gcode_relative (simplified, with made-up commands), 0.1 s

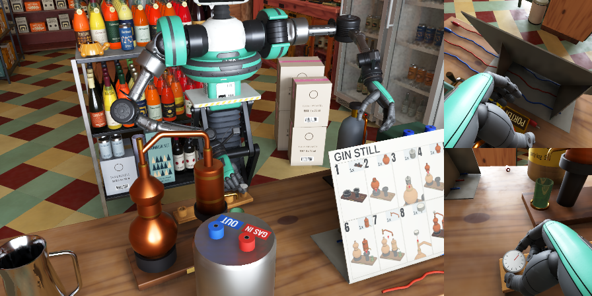R 345 -44 52, 20 52 -83, 93 -36 0, 19, tips 15 22 124, 16 69 125, 6 43 71, -10 40 63, -21 39 57. L 504 338 316, 27 -62 -74, -70 -65 29, 60, tips 15 -9 124, 21 -84 126, 4 -84 126, -12 -84 122, -28 -86 109. Base. Camera 1425 -421 811, -85 24 -46, 29 96 -3

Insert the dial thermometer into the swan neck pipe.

T1 G91 G1 X0.0 Y0.0 Z1.8 A0.0 B0.0 C0.0 S4.4
T1 M100 (ring) 0.0 -0.1 -1.0
T2 G91 G1 X0.0 Y0.0 Z0.0 A0.0 B0.0 C0.0 S60.0
